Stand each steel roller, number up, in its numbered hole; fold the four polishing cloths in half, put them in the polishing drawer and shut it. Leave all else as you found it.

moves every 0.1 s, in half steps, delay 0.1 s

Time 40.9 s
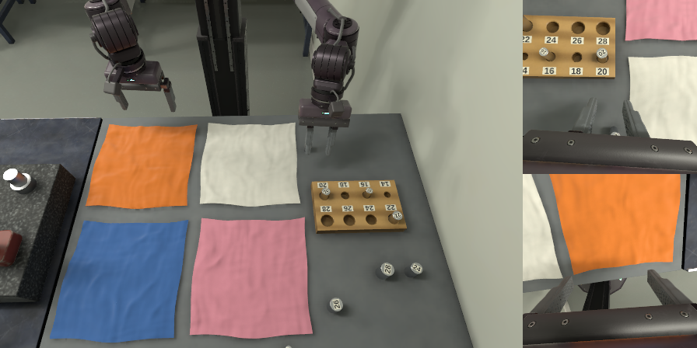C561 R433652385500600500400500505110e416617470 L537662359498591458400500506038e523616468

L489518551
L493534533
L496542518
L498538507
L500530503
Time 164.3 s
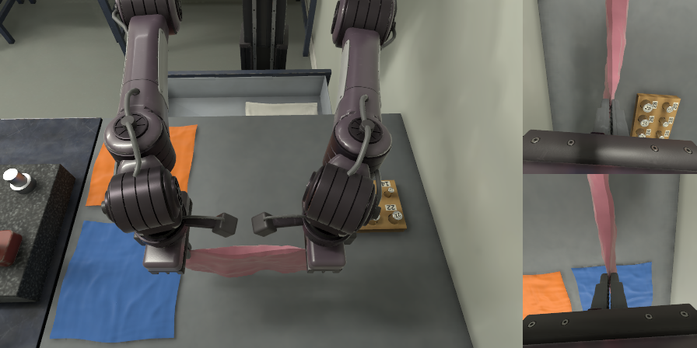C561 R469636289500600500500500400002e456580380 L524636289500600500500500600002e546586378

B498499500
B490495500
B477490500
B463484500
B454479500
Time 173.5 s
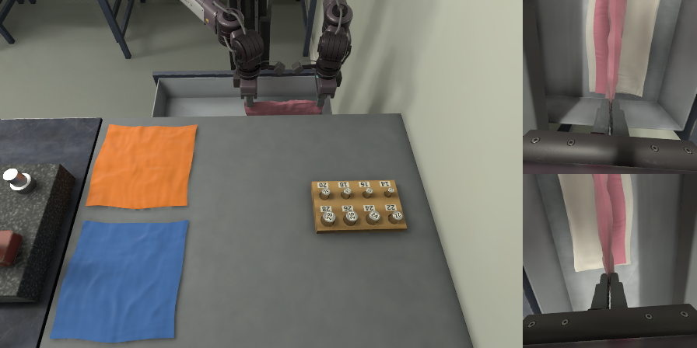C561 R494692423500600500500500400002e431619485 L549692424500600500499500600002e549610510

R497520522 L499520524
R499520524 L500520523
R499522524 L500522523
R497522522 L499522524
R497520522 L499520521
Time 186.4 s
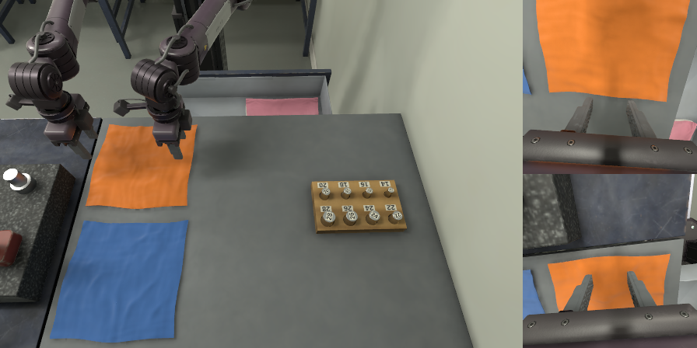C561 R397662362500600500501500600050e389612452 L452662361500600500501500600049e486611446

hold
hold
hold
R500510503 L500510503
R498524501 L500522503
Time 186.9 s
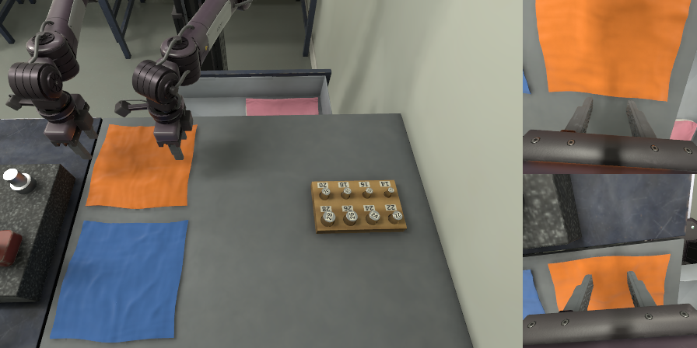C561 R397662362500600500501500600050e389612452 L453663361500600500501500600049e486611446

R499534498 L500532500
R499536498 L500538497
R499538498 L500540497
R500538500 L500538500
R500534500 L500532500
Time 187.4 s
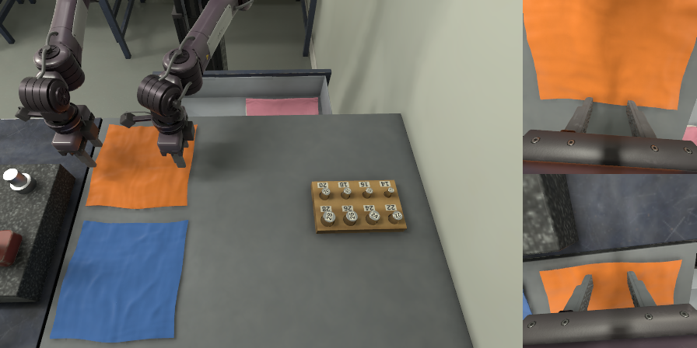C561 R397672361500600500501500600050e390611451 L453672361500600500501500600049e487611445

R498526501 L500524500
R500514503 L501512502
hold
hold
hold
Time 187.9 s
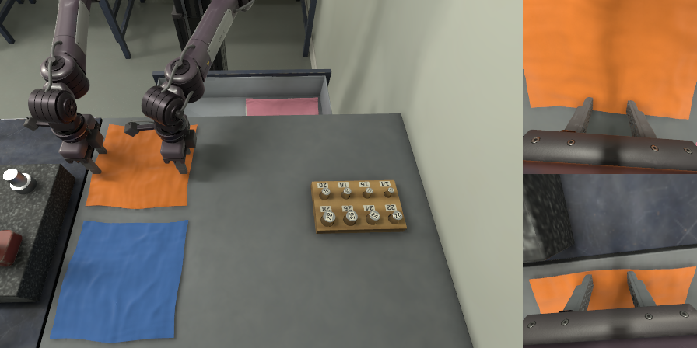C561 R397678361500600500501500600050e390611451 L452678360500600500501500600049e487610444

hold
L500500503
R500500503 L500502503
R500502503 L501504502
L501504502
R501500502 L501504502
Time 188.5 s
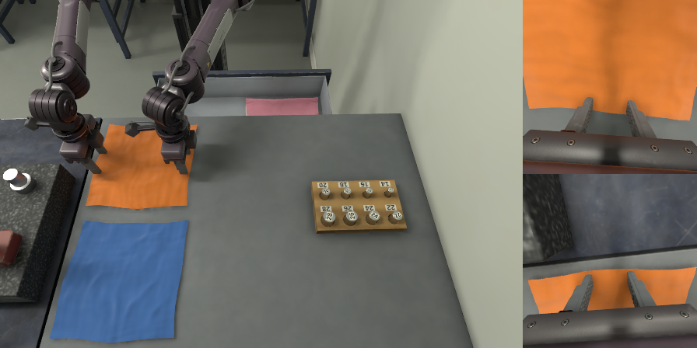C561 R396679361500600500501500600050e390611451 L452679360500600500501500600049e487610444

R501502502 L500504503
hold
R500502503
L500502503
R500502503
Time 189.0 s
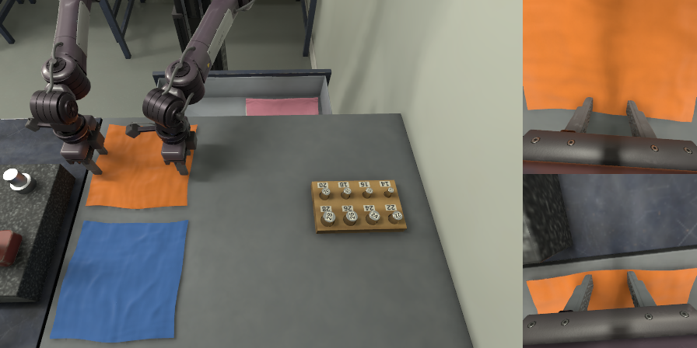C561 R397679361500600500501500600050e391611450 L452680360500600500501500600049e487610443

R501502502499502498496 L501504504500500500496
R501502502
R501504502500500500500
hold
R500504503500500500497 L501504502
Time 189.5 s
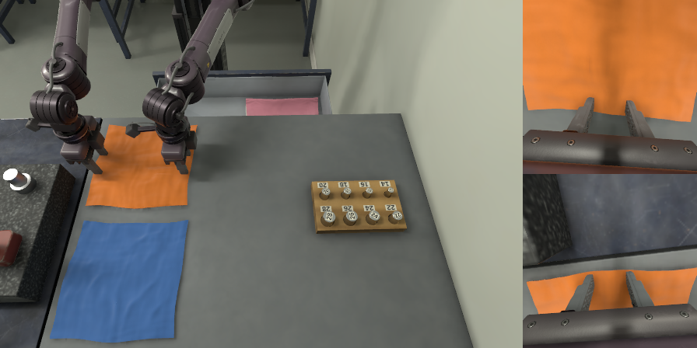C561 R397680361500600500501500600047e391611450 L452680360500600500501500600046e487610443

hold
R500504503500500500497 L501504502500500500496
hold
R500504503500500500496 L501502502500500500495
hold
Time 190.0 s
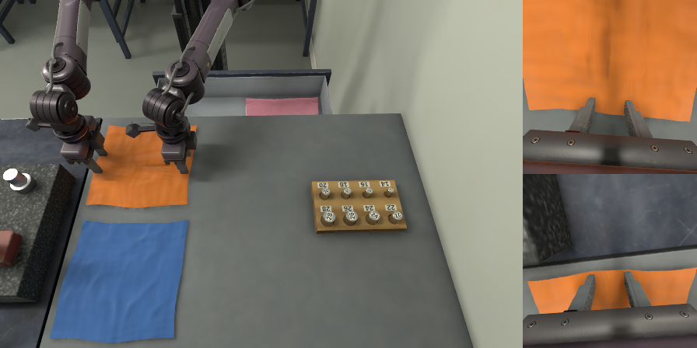C561 R397680361500600500501500600039e391611450 L452680360500600500501500600038e487610443

R500504503500500500495 L501502502500500500496
hold
R500504503500500500496 L500504503500500500496
hold
R500504503500500500495 L500502503500500500495
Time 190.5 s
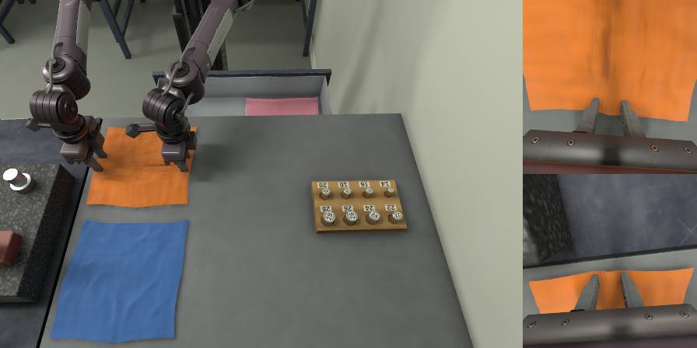C561 R397680361501600500501500600031e391611450 L452680360500600500501500600031e487610443

hold
R500504503500500500495 L501504502500500500496
hold
R500502503501500502496 L502502503500500500495
R500504503
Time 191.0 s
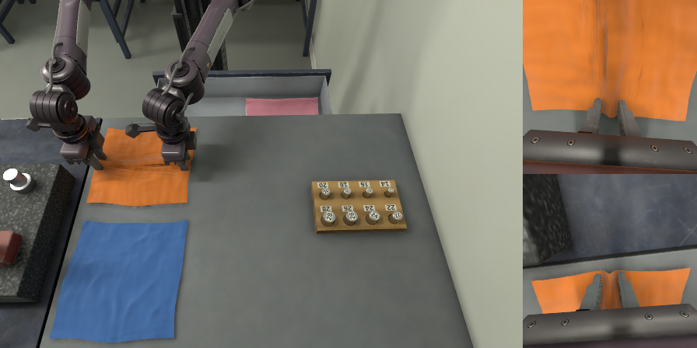C561 R397680361500600500501500600019e391611450 L452680360500600500501500600018e487610443

R500504503500500500495 L501504502500500500496
hold
R500504503500500500493 L501504504500500500493
R500504503500500500493 L501502504500500500493
R500504503500500500495 L502504503500500500495
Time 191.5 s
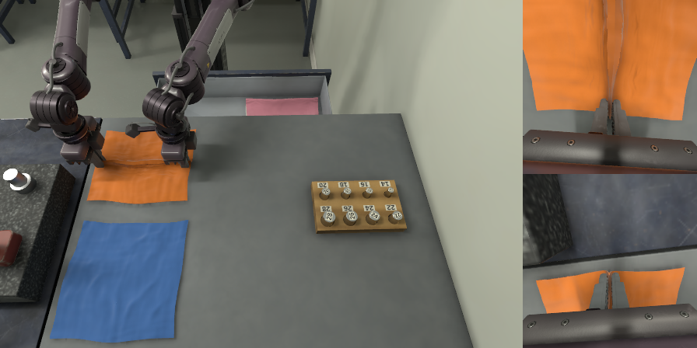C561 R397680360500600500501500600005e391611450 L452680360500600500501500600006e487610443

L501504502
hold
hold
hold
hold
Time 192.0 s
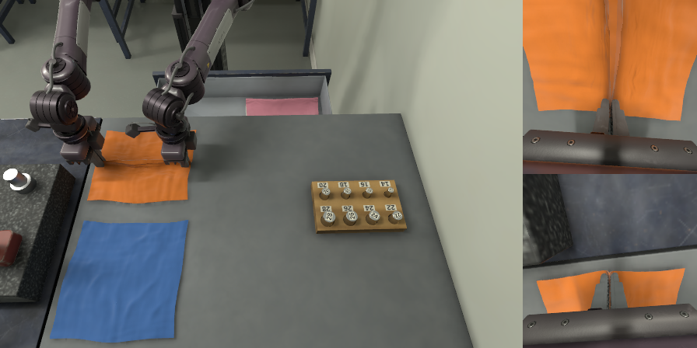C561 R397680360500600500501500600002e391611450 L452680360500600500501500600002e487610443

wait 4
R501500504 L502498503
R501494504 L502492503
R500484503 L501482502
R500474503 L500474503
R499466506 L501468504
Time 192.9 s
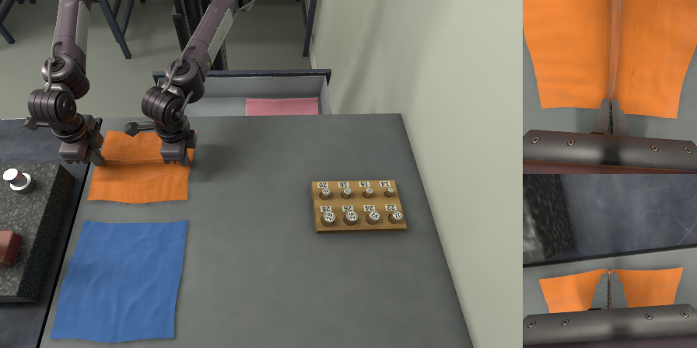C561 R397678360500600500501500600002e391611451 L452677360500600500501500600002e487610444

R499462506 L501462504
R500458503 L501458502
R501456502 L501456502
R501454502 L501454502
R500454503 L501456502
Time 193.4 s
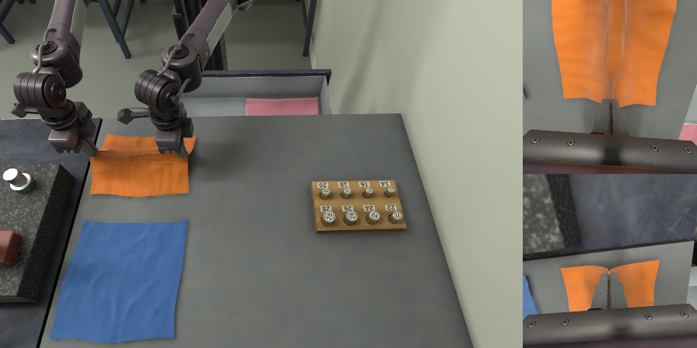C561 R397667361500600500501500600002e389612452 L453666360500600500501500600002e486611445

R500454503 L500456503
R500456503 L500456503
R500458503 L501458502
R500462503 L501460502
R501466502 L501466502
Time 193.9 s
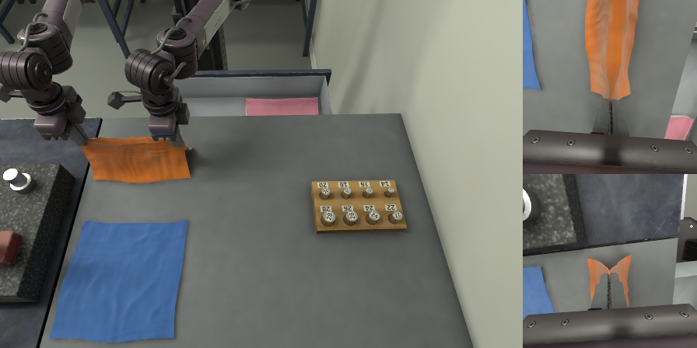C561 R396655361500600500501500600002e388611451 L452655360500600500501500600002e485610445

R501472502 L501472502
R500478503 L500480503
R500486503 L500486503
R500492503 L501492502
hold
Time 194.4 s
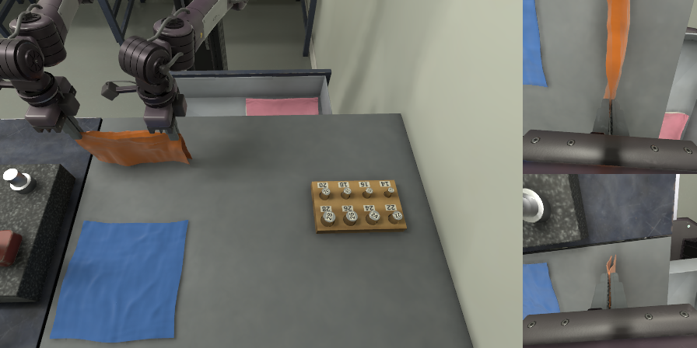C561 R396649361500600500501500600002e387611450 L452649360500600500501500600002e484610444

hold
hold
R501498502 L501498504
hold
hold
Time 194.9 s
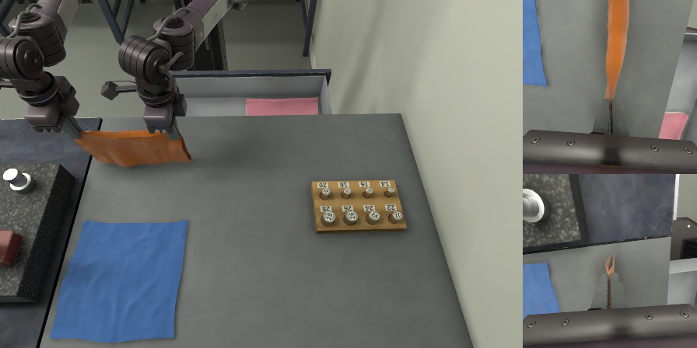C561 R396649361500600500501500600002e387611450 L452649360500600500501500600002e484610444

R505500509 L506500508
R510500515501498502500 L511500514
R514498522 L516500523
R518498526 L519500528
R523500536 L524500534500498500500
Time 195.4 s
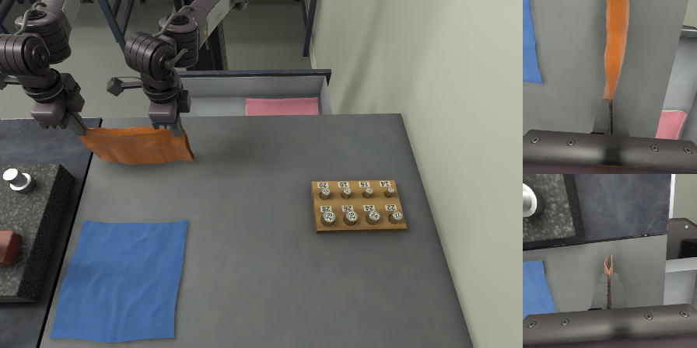C561 R399649364500600500500500600002e387612451 L455649364500600500501500600002e484611447

R526502540 L528500539
R531502542 L532500544
R532502544 L531502547
R533502545 L531502547502500499500
R533502545500498500500 L533502545
